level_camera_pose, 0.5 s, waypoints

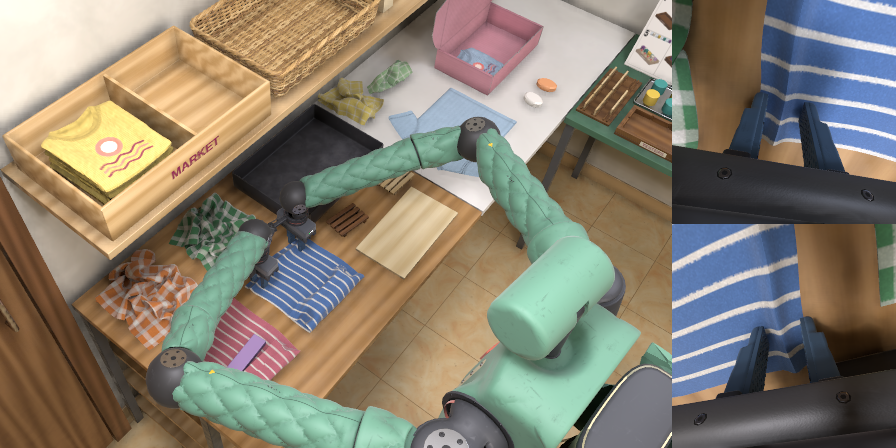R -55 1661 1193, 0 100 0, -74 0 67, 30. L -155 1661 1064, 0 100 0, 81 0 -59, 30. Base. Camera 2474, 3 80 61, 100 -4 0
R486915548500600500426500567030 L461915516500600500581500441030 B500500500

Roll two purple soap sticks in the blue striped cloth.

R487916548500600500426500567017 L462916515500600500581500441016
